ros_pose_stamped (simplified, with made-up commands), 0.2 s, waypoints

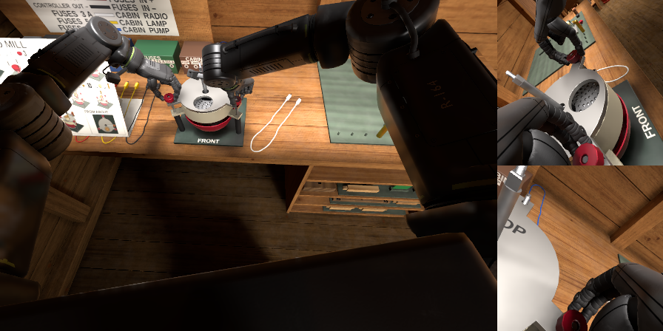R 611 -49 986, 0 0 -100, 85 -52 0, 23, tips 11 20 105, 20 56 106, 5 54 105, -9 35 47, -18 35 42. L 653 152 986, 0 0 -100, -9 100 0, 22, tips 12 -21 104, 20 -57 106, 5 -55 105, -9 -35 47, -18 -35 43. Base. Camera 121 -10 1445, 49 -7 -87, -15 -99 0
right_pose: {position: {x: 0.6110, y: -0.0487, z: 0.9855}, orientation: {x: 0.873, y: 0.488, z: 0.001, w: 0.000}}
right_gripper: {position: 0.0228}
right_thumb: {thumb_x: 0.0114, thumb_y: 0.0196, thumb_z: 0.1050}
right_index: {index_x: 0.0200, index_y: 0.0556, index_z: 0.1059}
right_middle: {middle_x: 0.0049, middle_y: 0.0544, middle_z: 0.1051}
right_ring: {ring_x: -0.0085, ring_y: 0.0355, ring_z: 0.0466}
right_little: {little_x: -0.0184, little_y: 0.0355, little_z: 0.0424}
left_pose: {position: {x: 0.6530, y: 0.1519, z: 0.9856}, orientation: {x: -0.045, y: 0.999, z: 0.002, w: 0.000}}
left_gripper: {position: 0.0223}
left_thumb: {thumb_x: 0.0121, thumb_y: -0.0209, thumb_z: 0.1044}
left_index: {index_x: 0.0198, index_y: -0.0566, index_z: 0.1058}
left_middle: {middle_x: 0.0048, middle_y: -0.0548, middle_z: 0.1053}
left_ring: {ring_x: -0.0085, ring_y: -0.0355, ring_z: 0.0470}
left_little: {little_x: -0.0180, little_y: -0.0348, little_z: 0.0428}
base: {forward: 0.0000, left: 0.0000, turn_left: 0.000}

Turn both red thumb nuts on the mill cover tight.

right_pose: {position: {x: 0.6119, y: -0.0475, z: 0.9846}, orientation: {x: 0.807, y: 0.591, z: 0.001, w: 0.000}}
right_gripper: {position: 0.0249}
right_thumb: {thumb_x: 0.0117, thumb_y: 0.0194, thumb_z: 0.1048}
right_index: {index_x: 0.0200, index_y: 0.0576, index_z: 0.1059}
right_middle: {middle_x: 0.0049, middle_y: 0.0564, middle_z: 0.1051}
right_ring: {ring_x: -0.0086, ring_y: 0.0356, ring_z: 0.0465}
right_little: {little_x: -0.0179, little_y: 0.0350, little_z: 0.0427}
left_pose: {position: {x: 0.6531, y: 0.1524, z: 0.9845}, orientation: {x: -0.179, y: 0.984, z: 0.002, w: -0.001}}
left_gripper: {position: 0.0244}
left_thumb: {thumb_x: 0.0121, thumb_y: -0.0189, thumb_z: 0.1044}
left_index: {index_x: 0.0198, index_y: -0.0572, index_z: 0.1056}
left_middle: {middle_x: 0.0048, middle_y: -0.0555, middle_z: 0.1053}
left_ring: {ring_x: -0.0089, ring_y: -0.0349, ring_z: 0.0476}
left_little: {little_x: -0.0174, little_y: -0.0341, little_z: 0.0435}
base: {forward: 0.0000, left: -0.0001, turn_left: 0.000}
